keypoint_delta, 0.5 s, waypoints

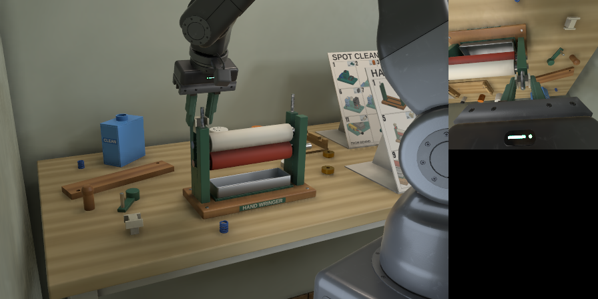R -50 217 852, -15 93 34, -92 0 -40, 29. Base. Camera 1230, 0 32 95, 100 0 0

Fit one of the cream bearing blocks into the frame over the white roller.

R498513499474500488527500511 B500500500
